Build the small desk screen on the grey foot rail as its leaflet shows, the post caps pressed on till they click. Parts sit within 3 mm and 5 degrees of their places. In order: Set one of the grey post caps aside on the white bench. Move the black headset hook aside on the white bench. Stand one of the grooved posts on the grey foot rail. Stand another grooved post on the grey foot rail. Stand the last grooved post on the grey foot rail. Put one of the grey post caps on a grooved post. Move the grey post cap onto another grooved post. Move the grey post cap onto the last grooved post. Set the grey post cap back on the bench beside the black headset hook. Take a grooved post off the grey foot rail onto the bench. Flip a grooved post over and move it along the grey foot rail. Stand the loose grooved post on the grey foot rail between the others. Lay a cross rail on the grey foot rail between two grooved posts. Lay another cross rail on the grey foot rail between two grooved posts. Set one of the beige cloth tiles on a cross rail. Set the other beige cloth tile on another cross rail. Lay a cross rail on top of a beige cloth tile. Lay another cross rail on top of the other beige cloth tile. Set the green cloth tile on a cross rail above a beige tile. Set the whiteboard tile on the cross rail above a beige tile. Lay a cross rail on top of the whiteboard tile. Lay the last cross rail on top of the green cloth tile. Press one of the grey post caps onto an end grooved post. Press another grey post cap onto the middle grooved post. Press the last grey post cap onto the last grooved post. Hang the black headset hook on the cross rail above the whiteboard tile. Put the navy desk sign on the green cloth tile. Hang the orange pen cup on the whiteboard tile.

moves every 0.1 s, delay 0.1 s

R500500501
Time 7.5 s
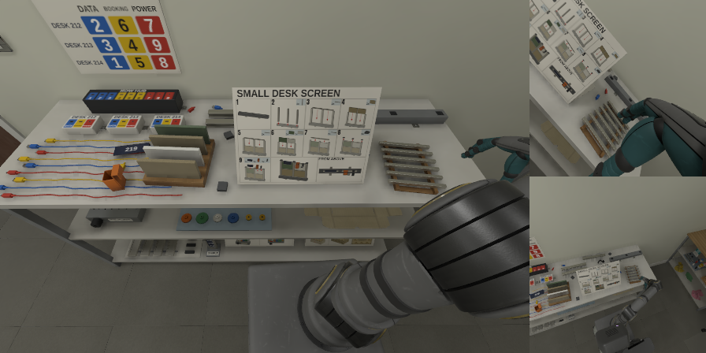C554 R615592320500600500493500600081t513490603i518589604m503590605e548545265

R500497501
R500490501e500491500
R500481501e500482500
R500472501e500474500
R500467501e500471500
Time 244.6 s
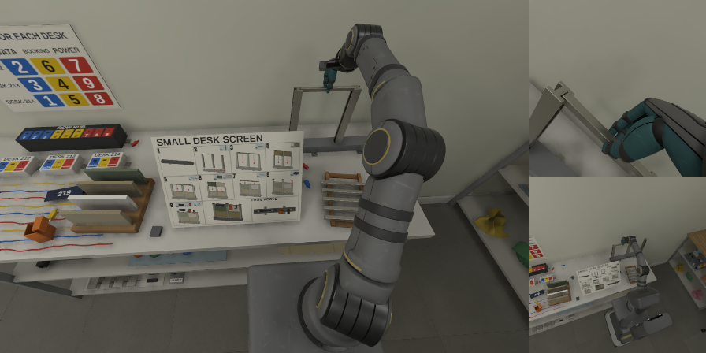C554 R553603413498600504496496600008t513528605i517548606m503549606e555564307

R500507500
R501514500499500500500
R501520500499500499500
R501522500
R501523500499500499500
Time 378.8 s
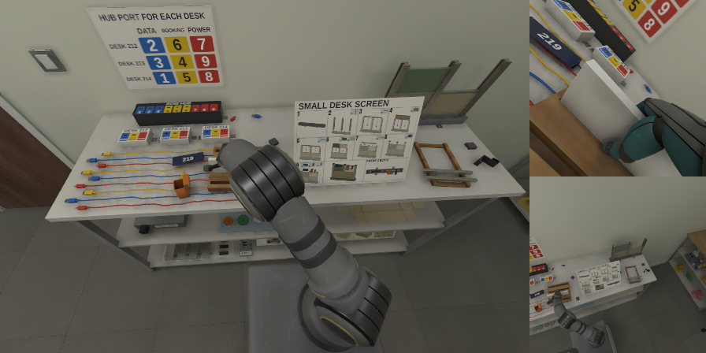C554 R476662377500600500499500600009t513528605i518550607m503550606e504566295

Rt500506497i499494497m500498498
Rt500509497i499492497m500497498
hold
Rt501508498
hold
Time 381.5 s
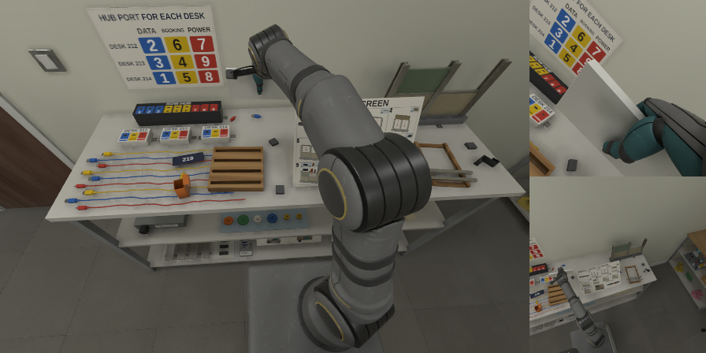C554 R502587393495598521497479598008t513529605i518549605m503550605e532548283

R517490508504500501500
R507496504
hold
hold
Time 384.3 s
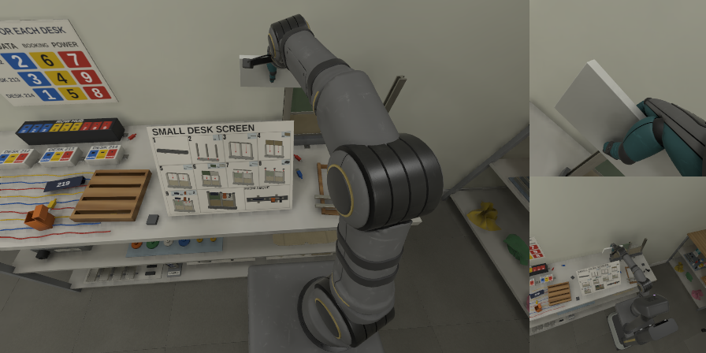C554 R507583396494596526498474597008t512528604i518549605m503550605e533548283

B515428500
B515431500
Rt502509498i499495499m500497498 B514433500
B513436500
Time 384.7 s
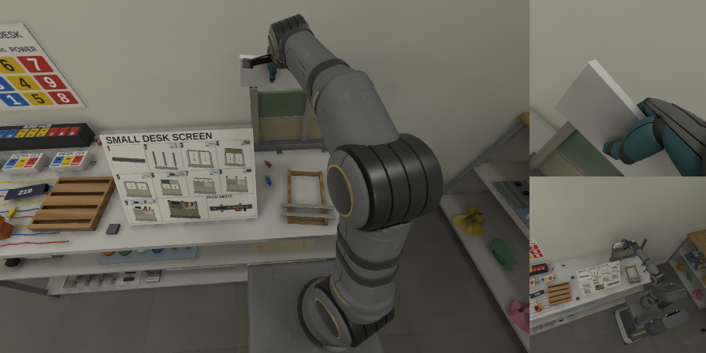C554 R507583396494596526498474597008t512528604i518549605m503550605e529548282

B512440499
B512444499
B511449500
B510454500
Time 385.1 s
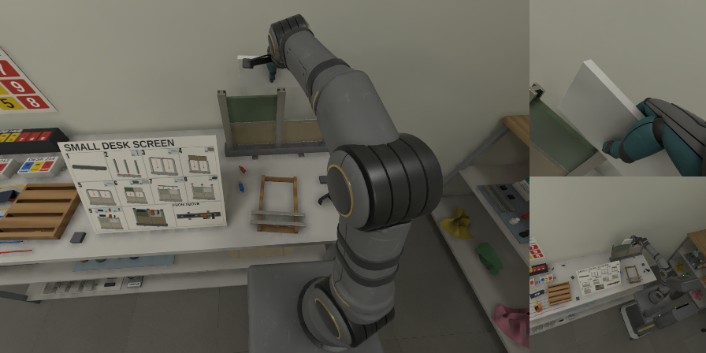C554 R507584396494597526498474597008t513529605i517549606m503549605e533548283

B509459500
B508464500
B506470500
B505476500
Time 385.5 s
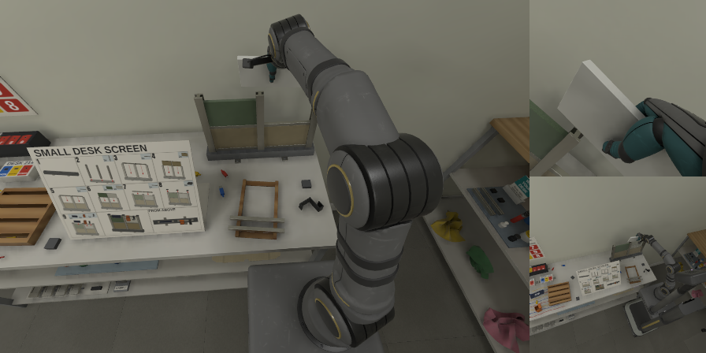C554 R507584396494597526498474597008t513529605i517549606m503549605e532548283

B504482500
Rt500508497i500494498 B502488500
hold
hold
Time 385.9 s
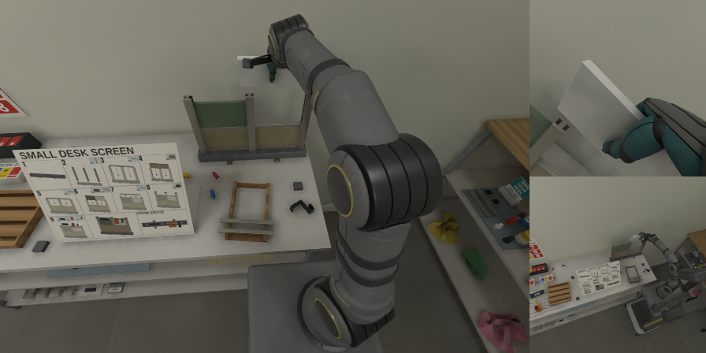C554 R507584396494597526498474597008t513529605i518549606m503549605e532548283

hold
hold
hold
hold
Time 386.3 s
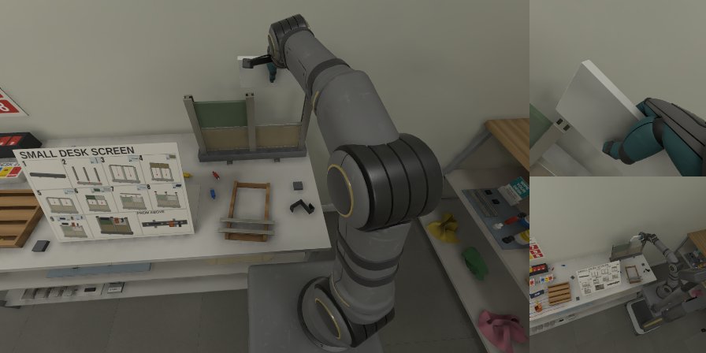C554 R507583396494596526498474597008t513528604i518549606m503549605e533548283

hold
R506502507502500501500
R512505513505499502500
R519511517506499502500
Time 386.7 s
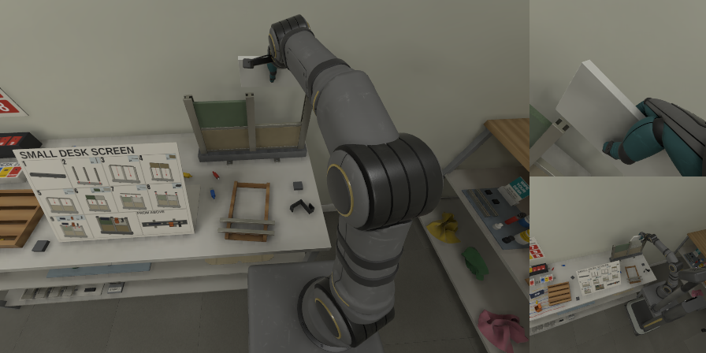C554 R508584398494596527497473596008t513528604i518549606m503549605e533548284

R522515516505499503500
R518512511504500502500
hold
hold
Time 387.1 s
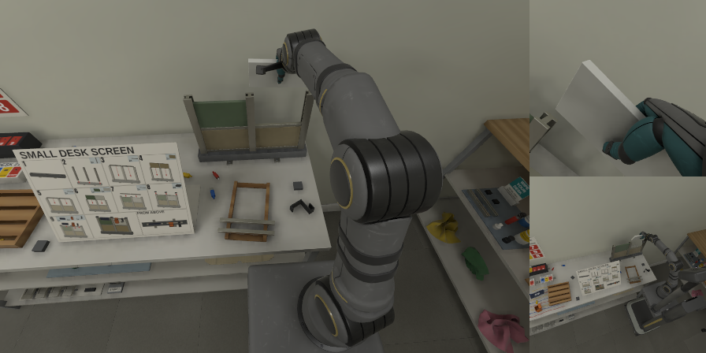C554 R514588402491594532498468595008t513528604i518549606m503549605e534549285

hold
hold
hold
R501505500502498502500
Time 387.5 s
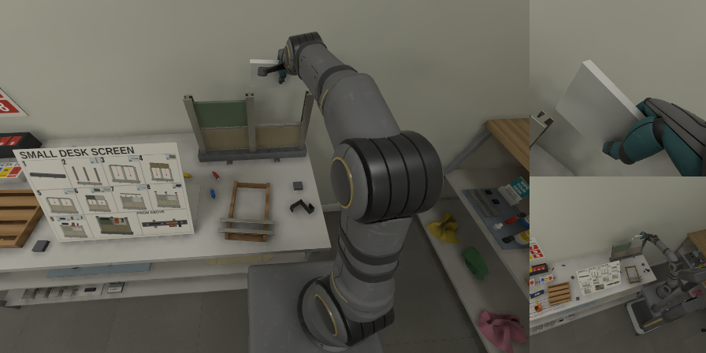C554 R514588402491594532498467595008t513528604i518549606m503549605e534549285

R502510500504496504500
R503513500504496504500
R504512500503498503500t500509497m501498499
R505510500502499502500
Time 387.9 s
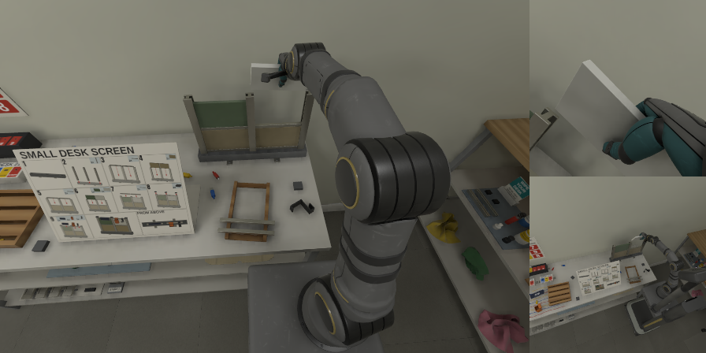C554 R514591402487593535496464593008t513528604i518549606m503550605e536548284

R505508500
R504507500500500498500
R501507500500500495500
R499506499500500494500
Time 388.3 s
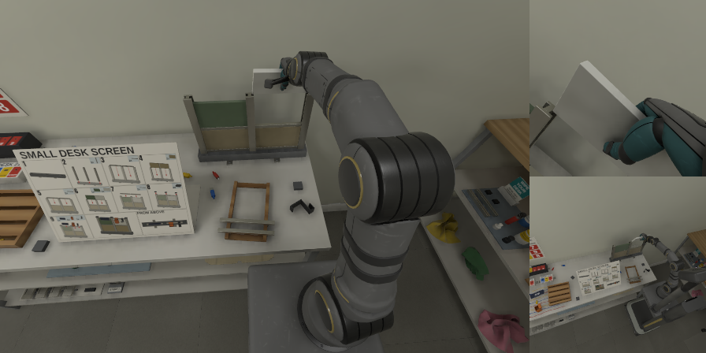C554 R515594402487592536495463593008t512529604i518549606m504550605e536548284

R499505497500500494500
R499503496498500496500
R500502497496500497500
R500501501491500498500
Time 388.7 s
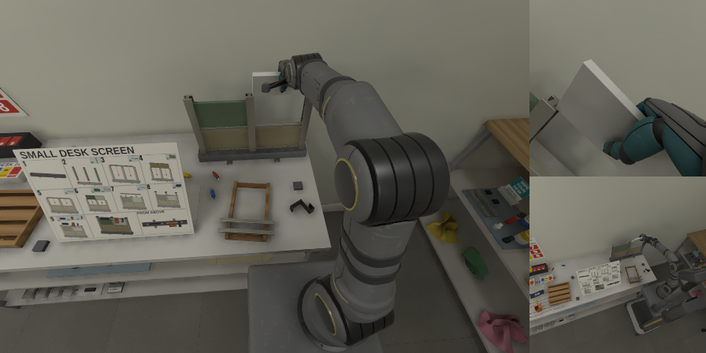C554 R515595401492593536493464593008t512529604i518549606m504550605e535548284

R499501505487500499500
R499501507484500499500
R499501508482500499500
R499501508481500499500
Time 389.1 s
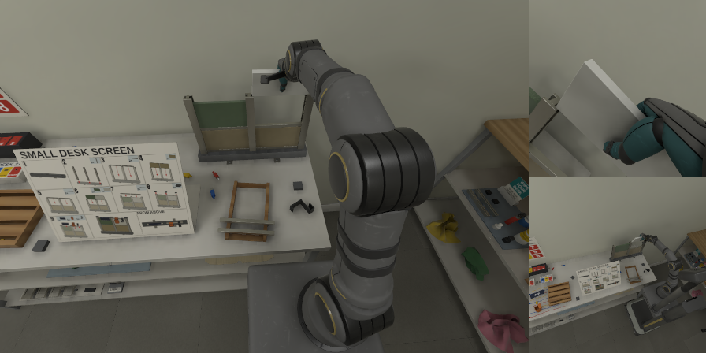C554 R515595402494597524493476597008t512529604i518549606m504550605e534550288

R499502509481500499500t502508498i500493498
R499502509481500499500
R499501508483499499500
R500501507487499499500
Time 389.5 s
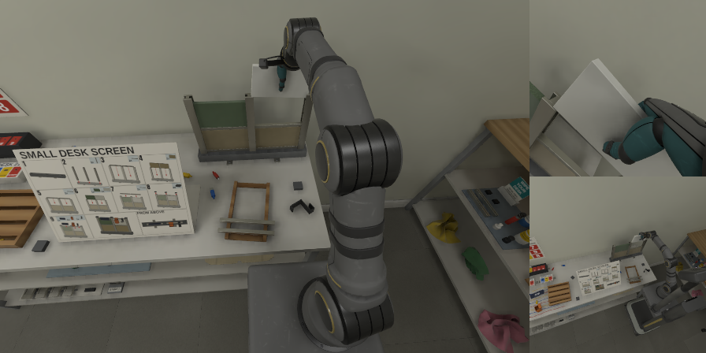C554 R514595404495600501493498600008t513529604i518549606m504550605e532557300

R500502506491499500500
R501502504495500500500
hold
hold
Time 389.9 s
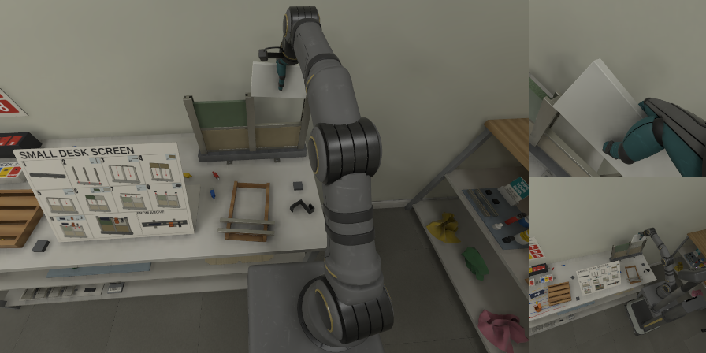C554 R514596405496600493492506600008t513529604i519549606m504550605e532561306

hold
hold
R501492500
R501485500501500500500
R501481499504500501500
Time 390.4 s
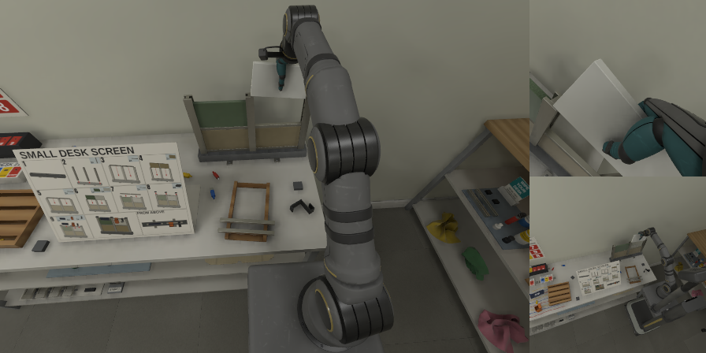C554 R514595405496600493492506600008t513529604i519549606m504550605e532561306

R501483497509500502500
R501487495515501503500
R501490492520501505500
R502492490523501506500m499498500
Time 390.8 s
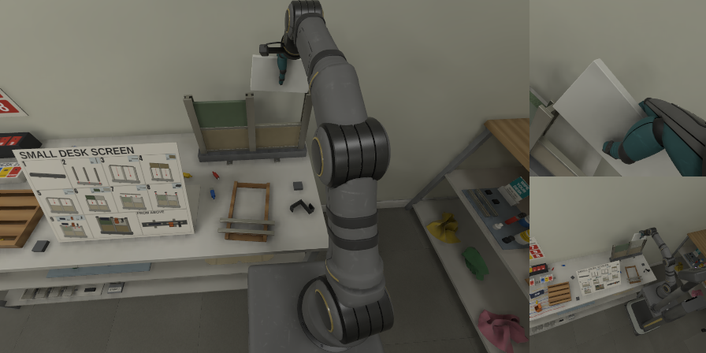C554 R514590405493600506493493600008t513529604i519549606m504550605e533556299

R502493489525501506500
R502494490523501505500
R501495492519501504500
R501496495512500503500
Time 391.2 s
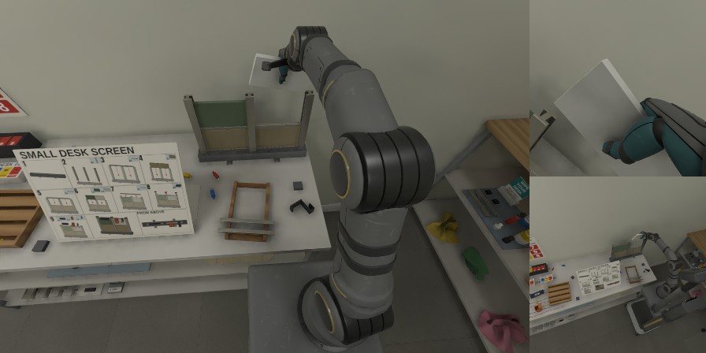C554 R514588403488595528495471596008t513529604i519549606m503550605e535550289

hold
R501499499
hold
hold
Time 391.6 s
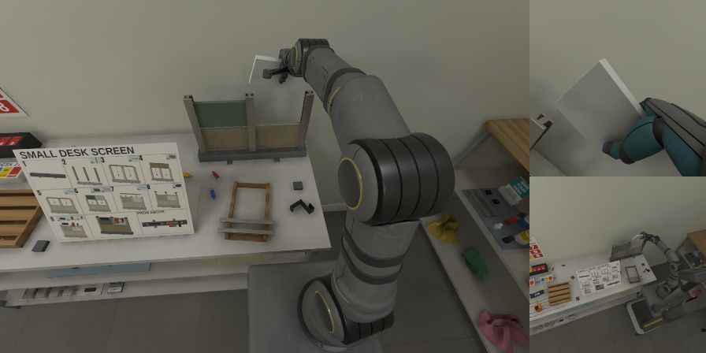C554 R514588402486592535495464593008t513528604i519549606m503550605e536548284

hold
R500503500502503496500
R499506500504506492500
R498508500506507490500
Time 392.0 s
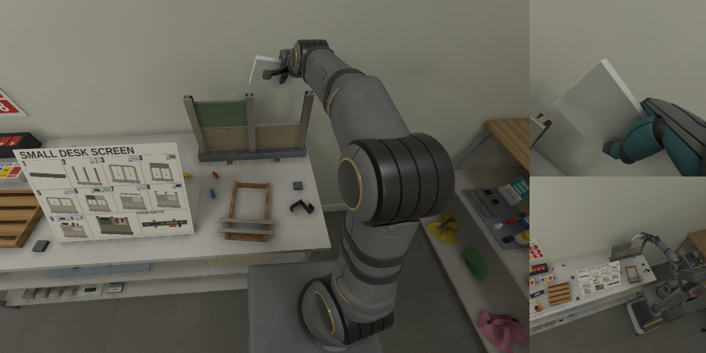C554 R514589402490592537496462593008t513528604i519549606m503550605e535548283

R497508499506507489500
R498508499505505492500
R499508499
R502507500
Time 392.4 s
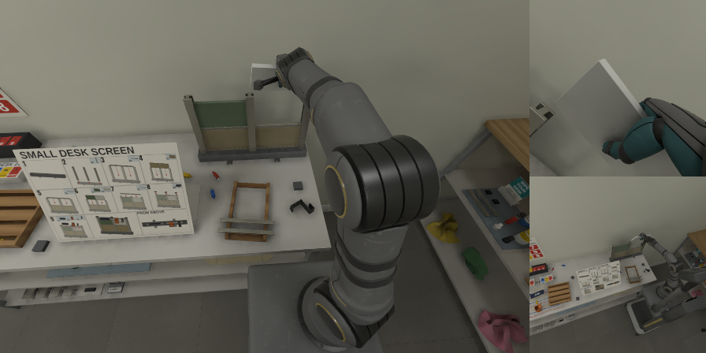C554 R514591402501591542498458591008t513528604i519549606m503550605e531548282

R505507501501501498500
R504507501501500496500
R502507500501500494500
R499506498500500494500
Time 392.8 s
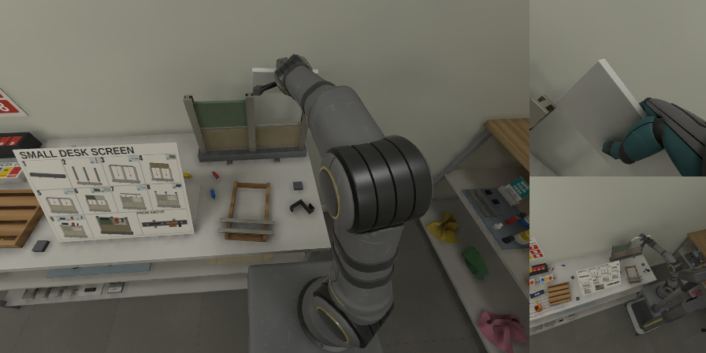C554 R515594402504590543497457590008t513528604i519549606m503550605e530548282

R499504496500500495500
R499502496498500496500
R500501497496500497500
R500500501491501498500
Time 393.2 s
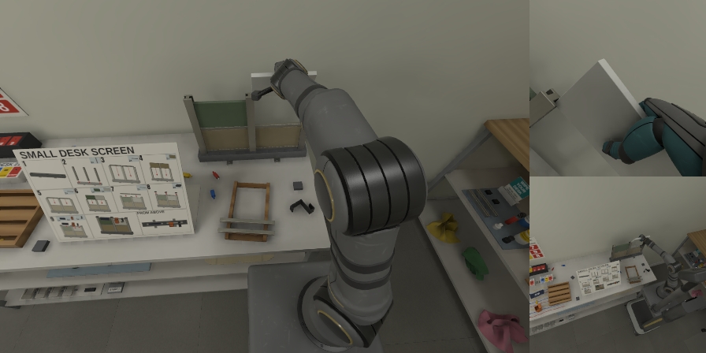C554 R515595401508590542495458591008t513528604i519549606m503550605e529548282

R500499504487500499500
R500499506484500499500
R499499507482500499500
R499499508482500499500
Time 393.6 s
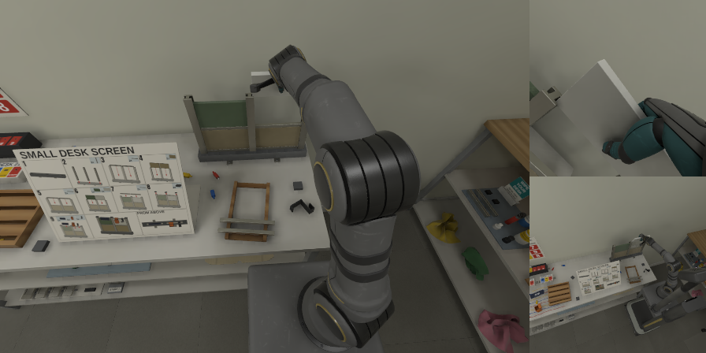C554 R515595402510595529495472596008t513528604i519549606m503550605e529550287

R499499508482499500500
R499499508482499500500
R499499508483499500500
R499501507487500500500
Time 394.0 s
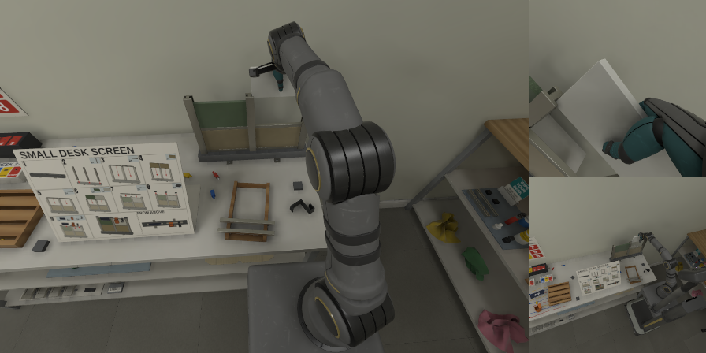C554 R514595404511599510495491599008t513528604i519549606m503550605e528555296

R500503506491500500500
hold
R501501502
hold
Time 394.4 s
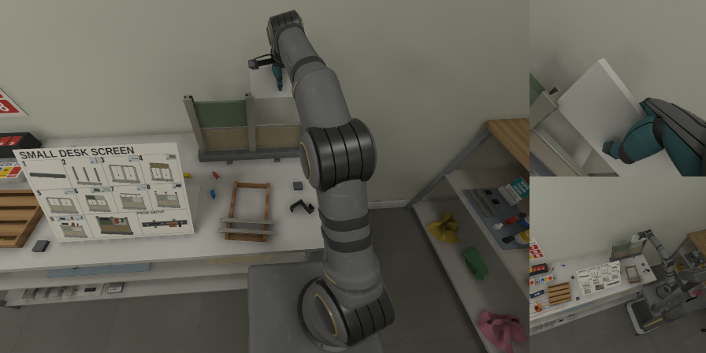C554 R514596405511599502495499600008t513528604i519549606m503550605e528559301

hold
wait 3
R501506501
R501514501499500501500
R502521501
